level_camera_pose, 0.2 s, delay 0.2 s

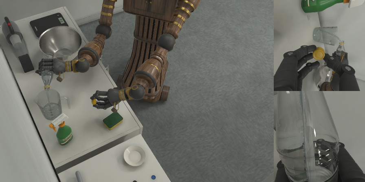R -446 1273 1019, -99 0 -13, 0 -100 -6, 0, tips 0 -29 142, 23 -17 121, 0 -17 121, -23 -17 121. L -139 1337 877, -91 41 4, -40 -91 7, 21, tips 0 18 144, 23 -17 145, 0 -21 146, -23 -5 142. Camera 1473, 5 82 58, 100 -6 0
R389818505401500487500400494000t500500500i500500500m500500500r500500500 L465834469409541504460409507021t500500500i500500500m500500500r500500500

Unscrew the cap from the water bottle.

R389817505401501487500400492000t500504500i500494492m500494492r500494492 L465834469409541504460409507006t500480491i500517494m500520492
